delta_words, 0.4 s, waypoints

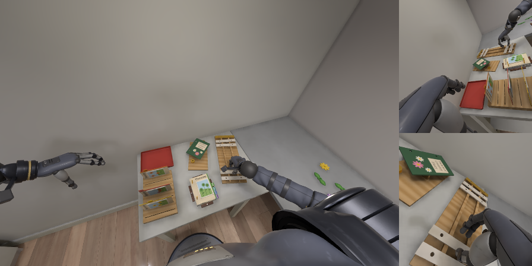R 196 719 373, 0 100 0, -1 0 100, 28, tips 15 26 124, 24 69 125, 6 68 125, -10 40 66, -21 39 60. L -434 490 234, 23 97 8, -64 21 -74, 96, tips 15 12 123, 21 -106 124, 4 -106 125, -13 -107 122, -28 -104 102. Base. Camera 772, 0 74 68, 100 0 0

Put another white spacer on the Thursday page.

R down 25 away 1 tipaway 0 open 1t500500500m500500500r500500500l500500500 L right 0 B500500500
